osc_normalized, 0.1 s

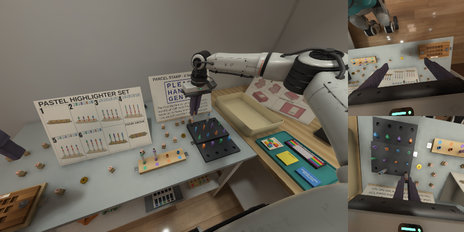R 560 -279 914, 0 0 -100, 2 100 0, 12. L 380 315 1093, 0 0 -100, 0 100 0, 128. Base. Head -19 42. Camera 149 -27 1312, 70 -24 -67, -33 -95 0

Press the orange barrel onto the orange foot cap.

[-0.052, 0.072, 0.033, 0.000, 0.000, 0.000, 0.99, 0.000, 0.000, 0.000, 0.000, 0.000, 0.000, -1.00, 0.000, 0.000, 0.000, 0.000, 0.000]
